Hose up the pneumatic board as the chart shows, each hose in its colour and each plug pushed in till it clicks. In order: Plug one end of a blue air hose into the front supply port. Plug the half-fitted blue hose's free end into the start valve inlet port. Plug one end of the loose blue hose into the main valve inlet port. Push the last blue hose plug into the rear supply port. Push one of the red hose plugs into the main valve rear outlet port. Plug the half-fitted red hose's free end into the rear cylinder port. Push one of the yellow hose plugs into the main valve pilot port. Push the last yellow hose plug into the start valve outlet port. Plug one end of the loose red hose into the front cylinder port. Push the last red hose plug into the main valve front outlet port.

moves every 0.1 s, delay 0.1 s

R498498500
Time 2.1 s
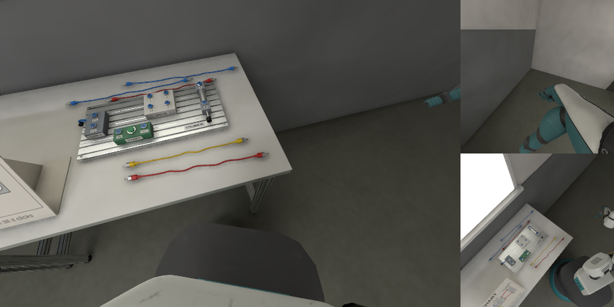C560 R604558313497587549596489526096t515488623i521606624m504606625r487607622l472604602e606496211 E508551

E510497
E535490
E568480
E595472
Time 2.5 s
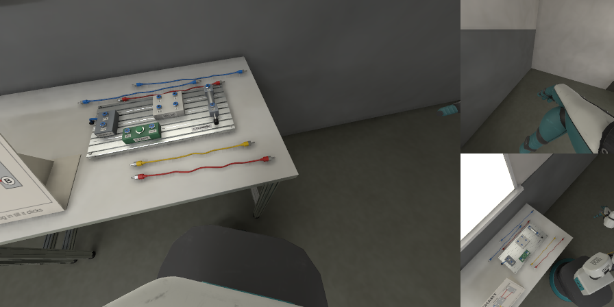C559 R610558304501587549598489519096t515488623i521606624m504606625r487607622l472604602e604497202 E513550

E607469
E599471
E573479
hold
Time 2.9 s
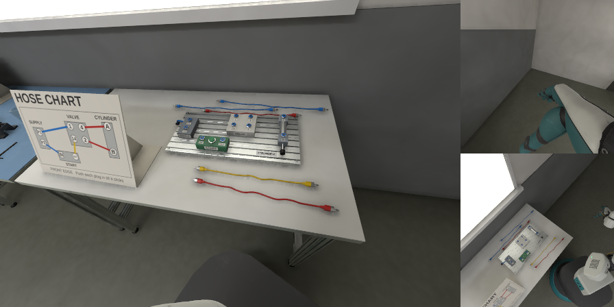C550 R630561249521587544597489477096t515488623i521606624m504606625r487607622l472604602e582499160 E538543

hold
hold
hold
hold
hold
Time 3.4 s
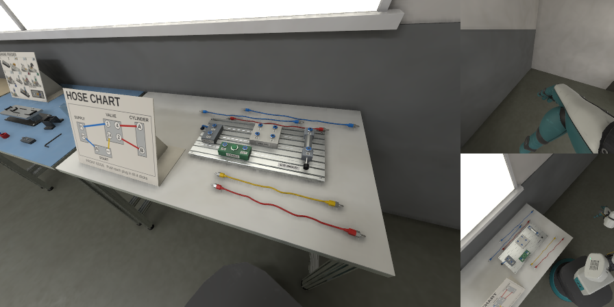C547 R631562237525587542594489467096t515488623i521606624m504606625r487607622l472604602e575500152 E543541

hold
Rm500499500
Ri498500500m500485500r500492501l500499501
Ri496500500m500453485r500462496l502480507
Ri495500500m501445465r502437471l505448498
Rm502458453r502447450l507438471
Ri498500500m502482464r502474451l505459452
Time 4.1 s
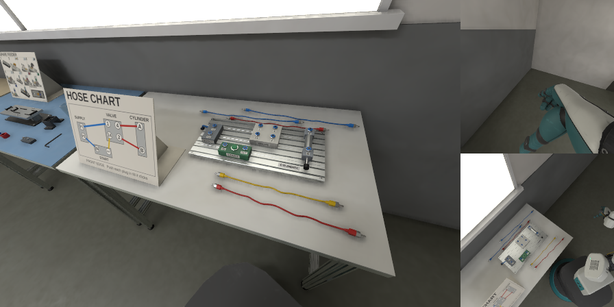C547 R631562237525587542594489467080t515488623i517606624m504561610r487566616l474580609e575500152 E543541

Rr501495473l502486462
Rl500500482
hold
R498495500r500500498l501500498
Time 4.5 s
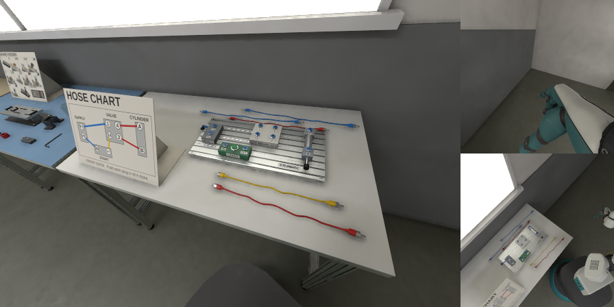C547 R631562237525587542594489467071t515488623i516605624m506543575r490540568l478538562e575500152 E543541

R498487500l501501499e500493497
R498479500501500499500r500501499e498480499
R498474500e497470502
R498479500500500500500e499471504
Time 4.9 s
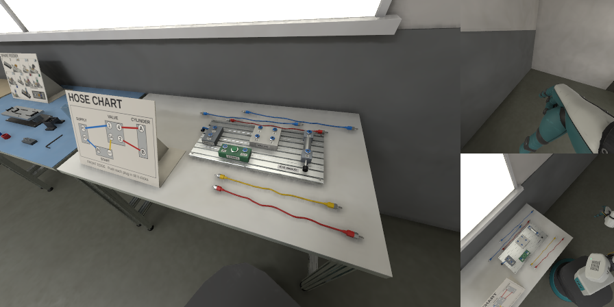C547 R632561237525587542594489467071t515488623i516605624m506543575r490540566l479539560e575499153 E543541

R499486501e500480504
R500495502e502493502
Re502503500
hold
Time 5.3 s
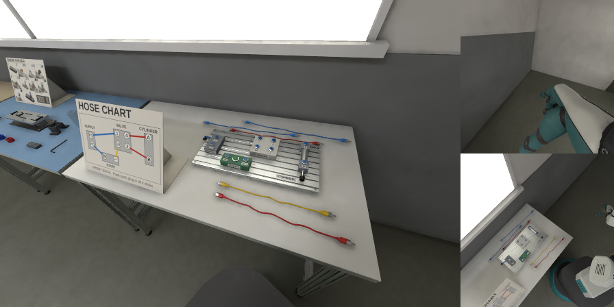C546 R635564240525587542594489467071t515488623i516605624m506543575r490540566l479539560e577498158 E543541

hold
hold
R498498501
hold
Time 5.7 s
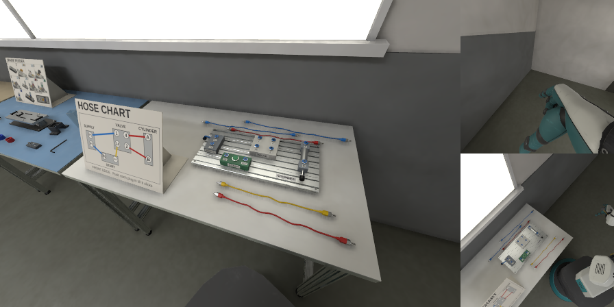C546 R635564240525587542594489467071t515488623i516605624m506543575r490540566l479539560e576497158 E543541

R498499502501500501500
R498498504504501503500
R499498506507502504500
R499498507509502505500
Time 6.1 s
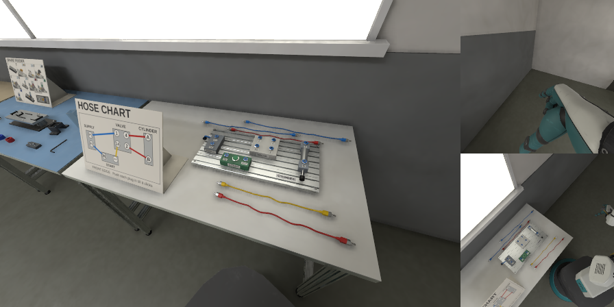C546 R635564241524587544594491467071t515488623i516605624m506543575r490540566l479539560e577498157 E543541

R498498509511503507500
R498496512514503509500
R499495514517504510500
R500494515520505511500
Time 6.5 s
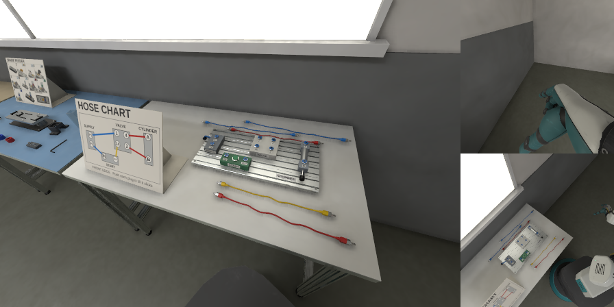C546 R634563244518581556593505463071t515488623i516605624m506543575r490540566l479539560e579502155 E543541

R500493516522505513500
R501490517524506515500
R502487518526506517500
R504484518527507518500
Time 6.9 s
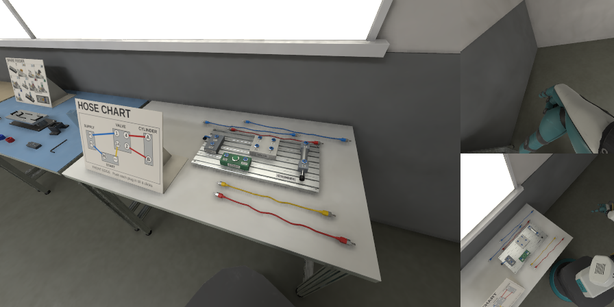C546 R635560251510563577586533462071t515488623i516605624m506543575r490540566l479539560e584511151 E543541

R506481517529507520500
R509479516531508522500
R512477513533508523500
R515474511535509525500
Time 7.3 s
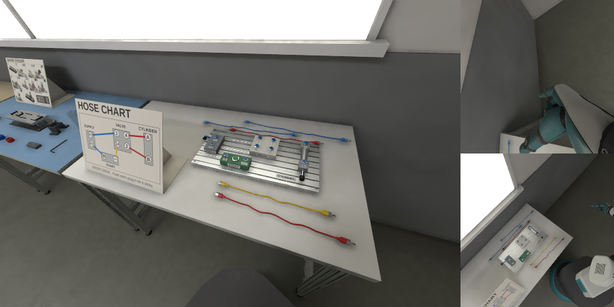C546 R637552259506530595569568474071t515488623i516605624m506543575r490540566l479539560e589523147 E543541

R519473508535509527500
R523473504536509528500
R528475500537509530500
R533478496538509532500
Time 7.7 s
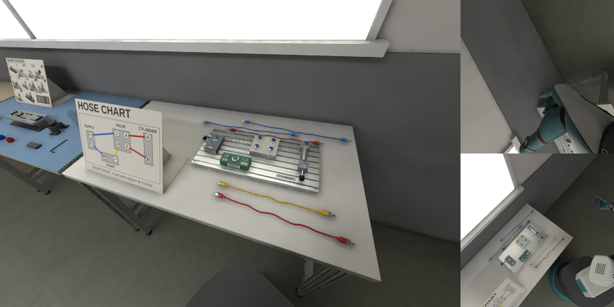C546 R646541262516486598537593507071t515488623i516606624m506543575r490540566l479539560e594541146 E543541

R538482491538509533500e508556511
R541488487539509535500
R544496485539508536500
R547504483539508537500
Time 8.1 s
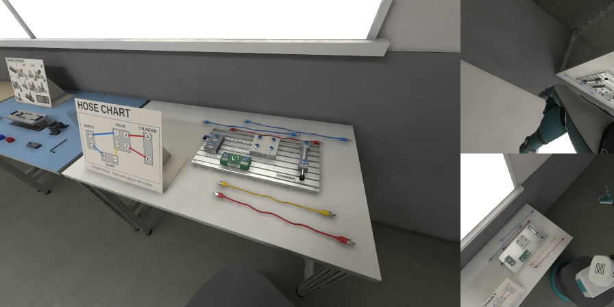C546 R661532257543452576498584554071t515488623i515606624m506543575r490540566l479539560e597562149 E543541

R547514482538508538500
R547525482538507539500
R546536485537506540500
R544546488537506540500
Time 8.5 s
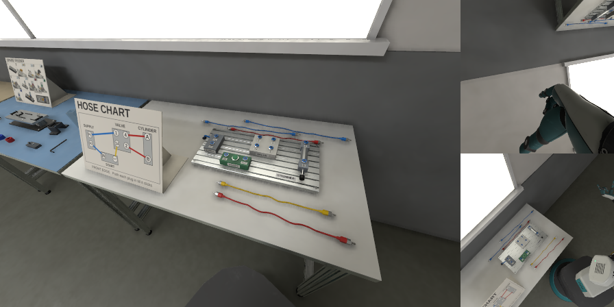C546 R682538248576452543472535589071t515488623i515606624m506543575r490540566l479539560e598582159 E543541

R542554491538506541500
R543557492540509543500
R545554491540513544500
R542545491538516541500
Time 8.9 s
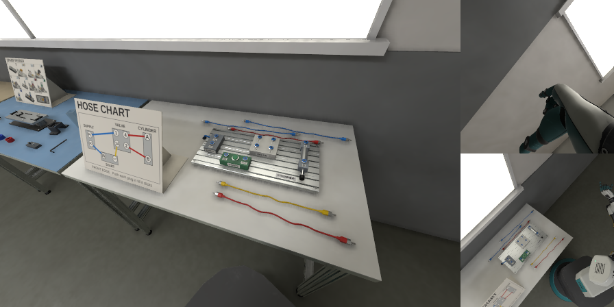C546 R701561242598488517480468593071t515488623i515606624m506543575r490540566l479539560e595599174 E543541

R536537493534517538500
R528532497530516535500
R520529503527514533500
R513528508525513532500
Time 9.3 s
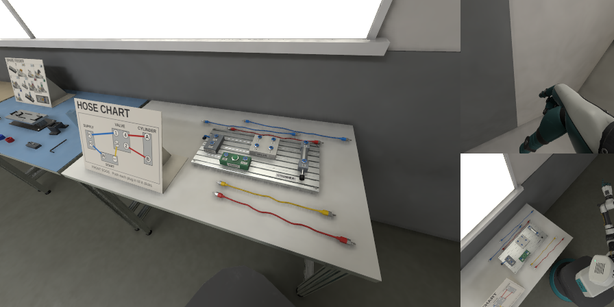C546 R717581239593537503526429565071t515488623i515606624m506543575r490540566l479539560e596603191 E543541

R506527515523511531500
R500525520520510529500
R494524525519508529500
R489521529517507528500
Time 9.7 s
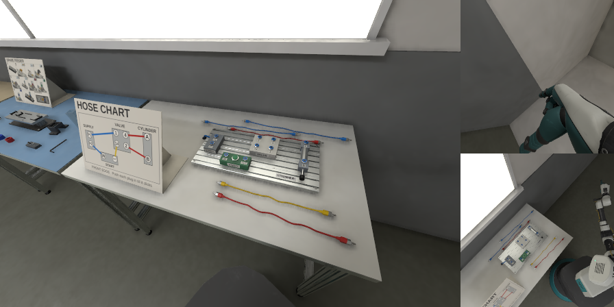C546 R720595245570571509565432534071t515488623i515606624m506543575r490540566l479539560e599600205 E543541

R486518531515505526500
R483515532513504524500
R481512531512504523500
R480509529510503521500
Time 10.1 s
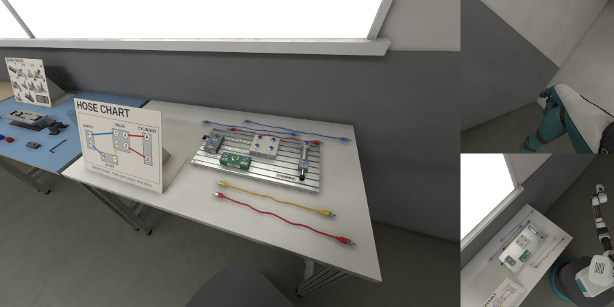C546 R714604257541588523588455515071t515488623i515606624m506543575r490540566l479539560e600595216 E543541

R480507526508502519500
R480505523507502517500
R482503520506502515500
R484502517504501513500
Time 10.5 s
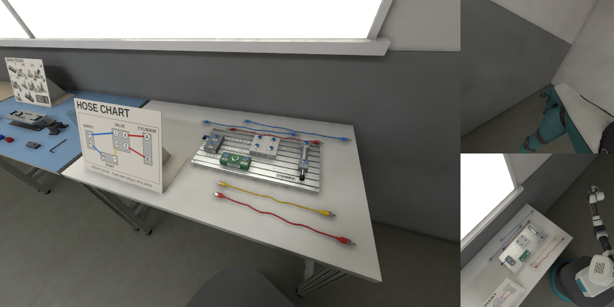C546 R706609269517593533598480507071t515488623i515606624m506543575r490540566l479539560e600590224 E543541

R486500514503501511500
R488499510502501508500
R491499507502501505500
R493499504501500503500
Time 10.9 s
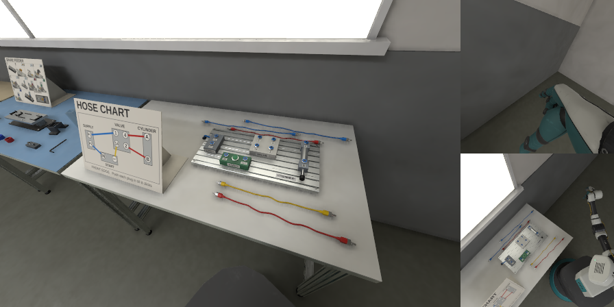C546 R700610275503592538600495505071t515488623i515606624m506543575r490540566l479539560e600586228 E543541

R496498502
hold
hold
hold
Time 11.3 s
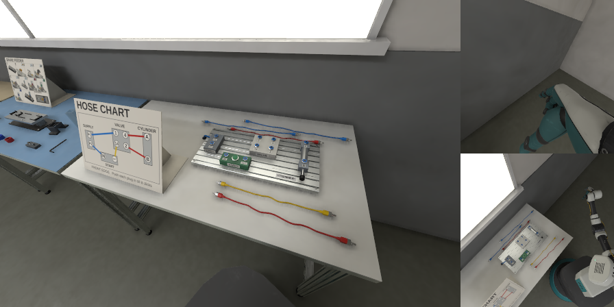C546 R699610276501592539600497505071t515488623i515606624m506543575r490540566l479539560e600586228 E543541

hold
hold
R497496499
hold
R497496499
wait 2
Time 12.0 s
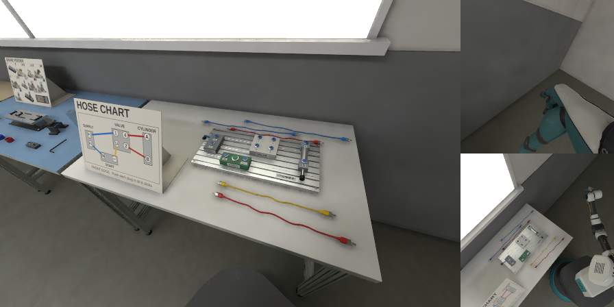C546 R698609276501592539600497505071t515488623i515606624m506543575r490540566l479539560e600586228 E543541

hold
B500501502
B500502507
B501505515
B501509524
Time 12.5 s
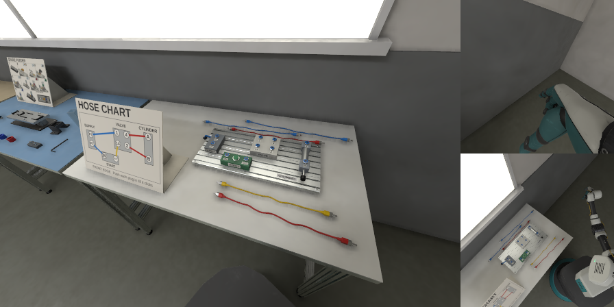C546 R698609276501592539600497505071t515488623i515606624m506543575r490540566l479539560e600586228 E543541

B501512532
B502514540
B502516547
B502519555
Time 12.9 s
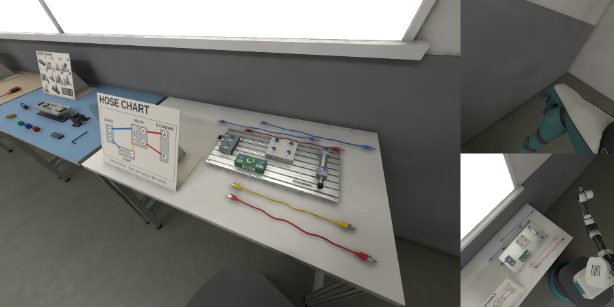C546 R698609277501592539600497505071t515488623i515606624m506543575r490540566l479539560e600586228 E543541

B502522561
B502524566
B502525571
B502526576
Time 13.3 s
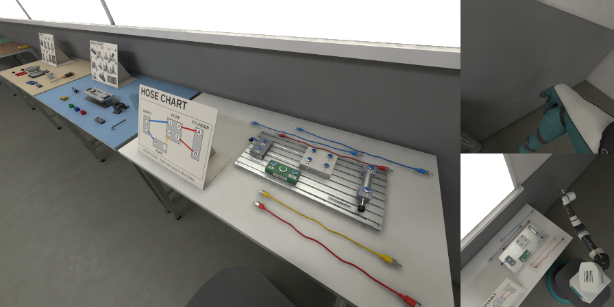C546 R698609276500592539600498505071t515488623i515606624m506543575r490540566l479539560e600586228 E543541

B502527578
B502528580
B502529582
B502529581
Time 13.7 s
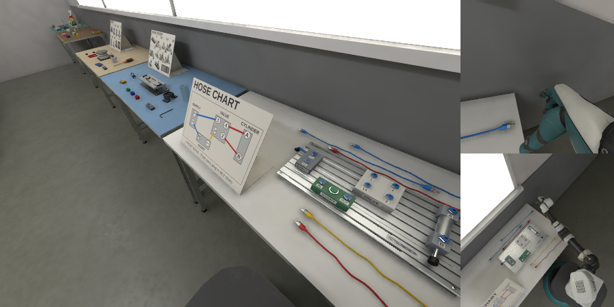C546 R698609276500592539600498505071t515488623i515606624m506543575r490540566l479539560e600586228 E543541

B502529581
B502528580
B502527578
B502527575
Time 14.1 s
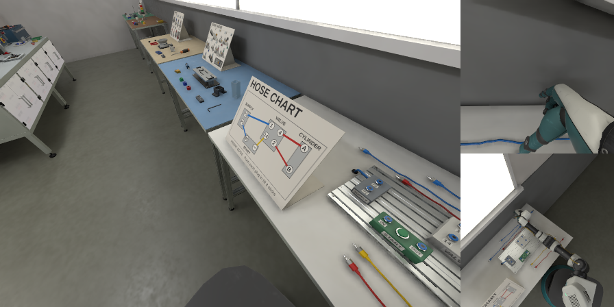C546 R698609276501592539600498505071t515488623i515606624m506543575r490540566l479539560e600586228 E543541

B502525570
B502523566
B502521559
B501519553
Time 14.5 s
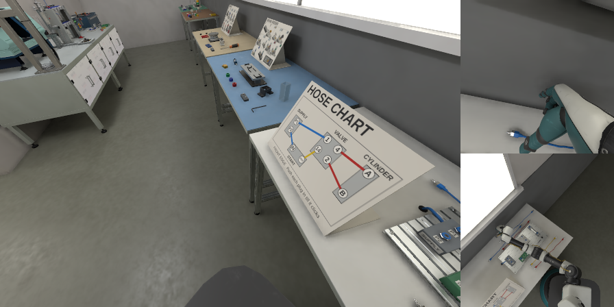C546 R698609276501592539600497505071t515488623i515606624m506543575r490540566l479539560e600586227 E543541

B501516546
B501513539
B501510530
B501508522
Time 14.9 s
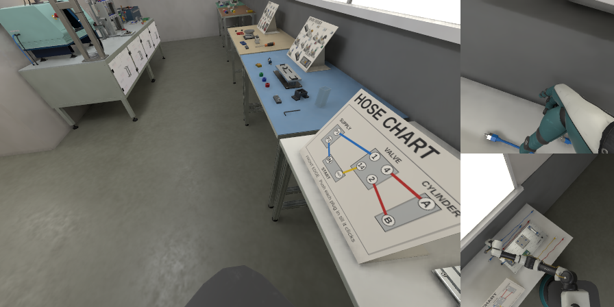C546 R699609276501592539600497505071t515488623i515606624m506543575r490540566l479539560e601586227 E543541

B501505514
R498498500
hold
hold
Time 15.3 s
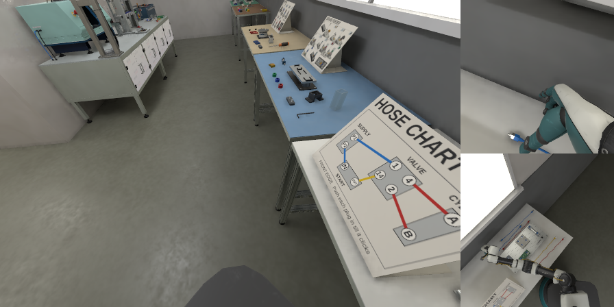C546 R699609276501592539600497505071t515488623i515606624m506543575r490540566l479539560e601586227 E543541

B500500500 E493499
E475498
E447496
E416495
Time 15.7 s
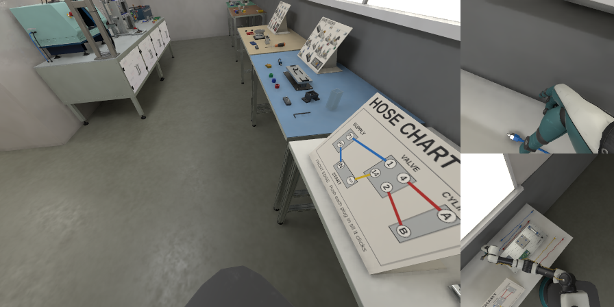C546 R697609283499592539600497508071t515488623i515606624m506543575r490540566l479539560e600586231 E541541

E387493
E364491
E349490
E343489
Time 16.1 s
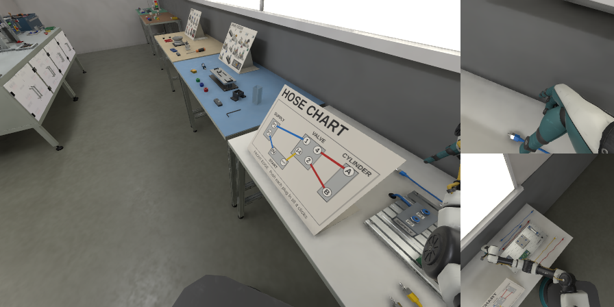C546 R666609348486592536591497542071t515488623i515606624m506543575r490540566l479539560e593586266 E521540

E346489
E359490
E380492
E409494
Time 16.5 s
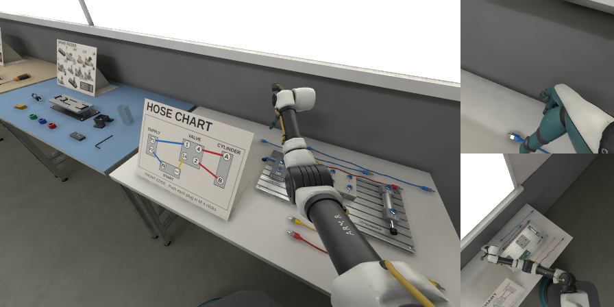C543 R542611429465592517538497592071t515488623i515606624m506543575r490540566l479539560e543588319 E478537

E443496
hold
hold
hold
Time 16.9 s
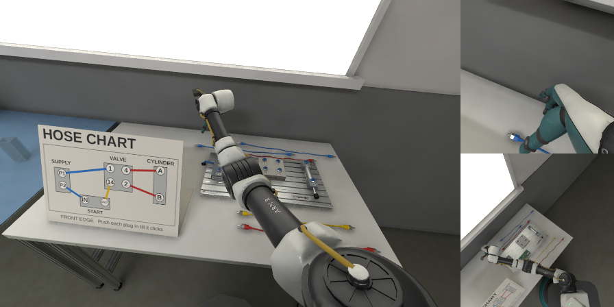C541 R477611432462592505508497600071t515488623i515606624m506543575r490540566l479539560e513588328 E460536

hold
hold
hold
R495507493t500502501i500498501
R490517489499500499500t500512501i500489501
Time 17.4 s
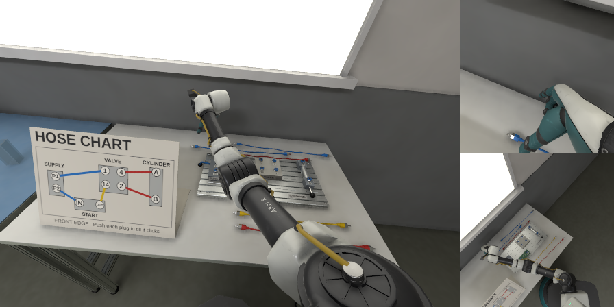C540 R475611431462592505506497600071t515488623i515605624m506543575r490540566l479539560e512588328 E459536

R487526486i500488501
R487526486499499499500t500513501i500488499
R488527486i499488489
R490523489499499500500t500503498i500486483
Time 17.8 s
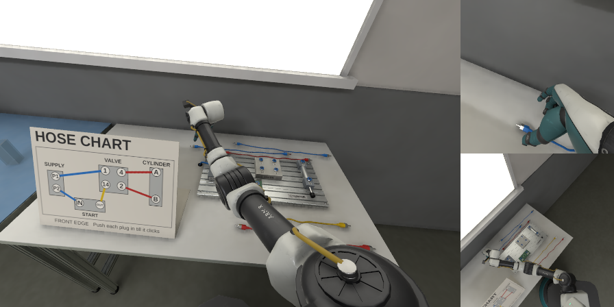C540 R470622426463593503506499600050t515502625i516590624m506543575r490540566l479539560e510594325 E459536

R493520492t500506493i501489485
R496518494t500510485i501490492
R499515497t500510484i501492498
R500511498t501510488
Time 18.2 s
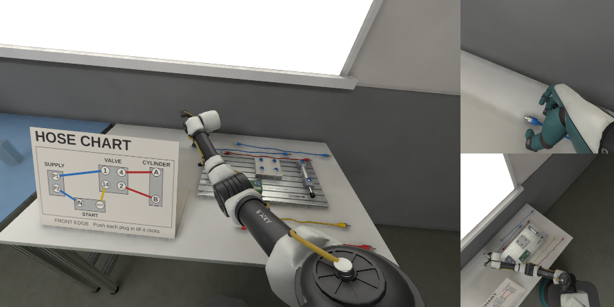C540 R467631424463593502505500600032t516512615i516574608m506543575r490540566l479539560e510598322 E459536

R500506498t501510495
Rt500502500i501497499m500500499
Rt500508498i502490496m500500497r500500498l500500498
Rt500502499i500500501m500501500r500499500l500499500
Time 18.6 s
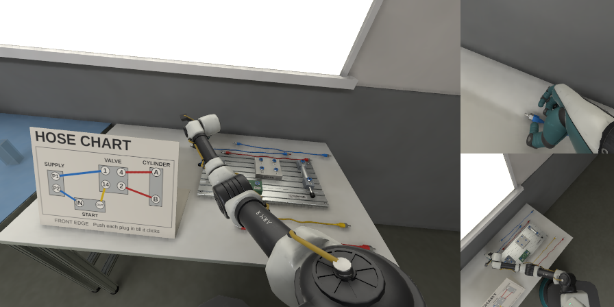C540 R467634424463593502505500600021t516520608i517569607m506543574r490540566l479539560e509599322 E459536

Rt501503499i499503501m500500501r500500501
Rr500500501l500500501
hold
R500501499t500505500i500496500
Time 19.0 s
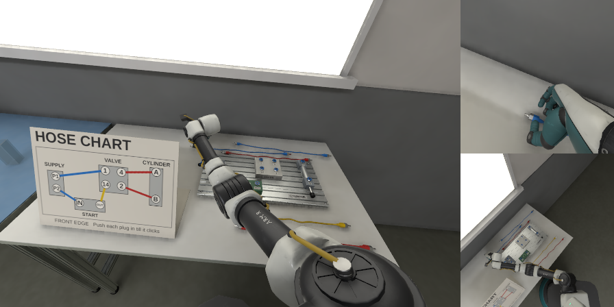C540 R467634424463593502505500600017t517524606i517570607m506543574r490540566l479539560e509599322 E459536

R500507499t500505498i501495498m500500499r500500499l500500499
R500511498t500504500i500496500m500501500r500500499l501500500
R501511498t501506498i501494498m500500499r500500499l500500499
R501510498t501500501i500500501m500500501r500500501l500500501
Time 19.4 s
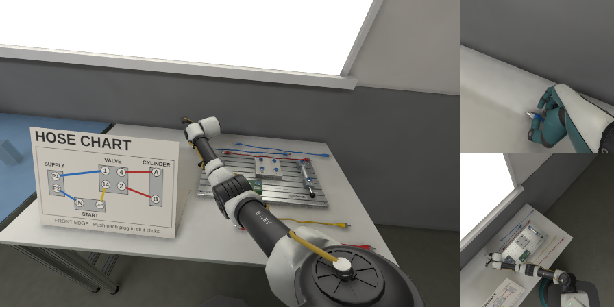C540 R467637424463593502505500600011t517528605i518565606m506543574r490540566l479539559e509599322 E459536

R500508498t501504498i501494498m500500499r500500499l500500499
R500506498t500498501i500502501m500500501r500500501l500500501
R500504498500500501500
R500502499i499504502
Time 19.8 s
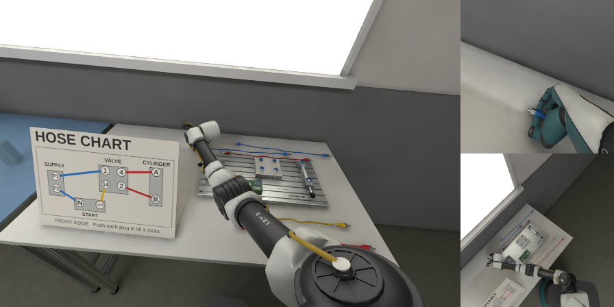C540 R467641424463593502505500600006t518532605i518562606m506543573r490540565l479539559e509600321 E459536

hold
hold
Rt500499500
Rt500505500i501495500
Rt500505500
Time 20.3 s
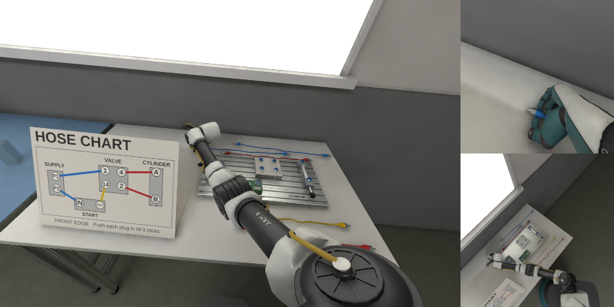C540 R467642424462592502505500600010t518529606i517565608m506543575r490540566l478539560e509600321 E459536

Rt500504500i501495500
Rt500501500i500495500
Rt500505497i501493496m500500498r500500498l501500499
Rt502513492i503486491m500500497r500500497l501500497
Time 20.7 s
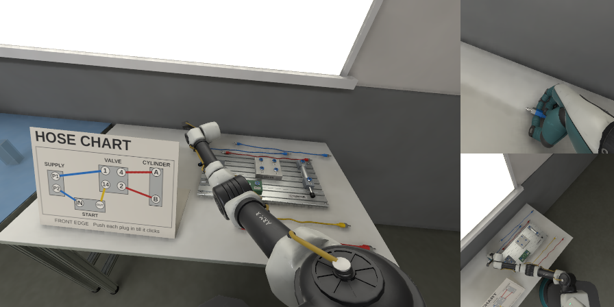C540 R467642424462592502505500600004t518533607i518560609m506543574r490540566l478539560e509600321 E459536

Rt503520487i505481486m500500497
Rt503519489i503482488m500500497r500500497l501500497
R501491498501499499500t503521488i501480488m500500497r500500497l501500497
R503478498503498497500m500500497r500500497
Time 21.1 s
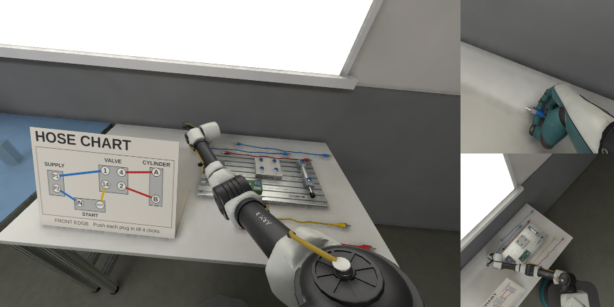C540 R467642424462592502505500600001t518535605i518559607m506543570r490540563l479539556e509600321 E459536

R510467498506495494500m500500497r500500497l500500498
R520464498509492492500m500500497r500500497l500500498
R528468498511490490500
R530474498512490489500m500500497r500501498l500501498
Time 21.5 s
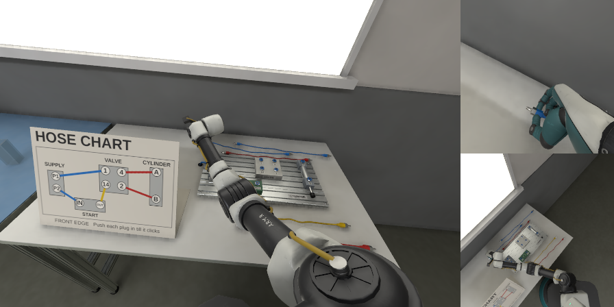C540 R473631424470595508497490599001t518535606i518559608m506543567r490540559l479539554e513602321 E459536

R528479497512490488500
R525483495511489488500
R523485493511489488500m500501498r499501499l500501499
R521487492512489488500
